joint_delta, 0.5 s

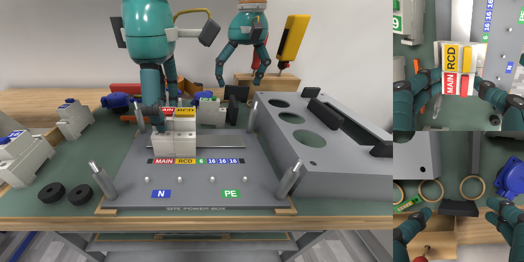R joints 107 33 -107 54 117 -70 -53, 605 -119 83, 1 0 -100, 1 100 0, 80, tips 0 -49 146, 12 48 146, -12 48 146. L joints 110 44 -100 108 -83 65 -97, 410 54 87, 2 0 -100, -100 0 -2, 37, tips 0 26 144, 12 -28 146, -12 -28 146. Torso joints 472. Base. Head 0 37. Camera 193 0 217, 80 0 -60, 0 -100 0

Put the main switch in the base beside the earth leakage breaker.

R503502501501500499500501t500500500 L497500499500496499501485t500471487i500525492m500525492 T499 B500500500 E500499
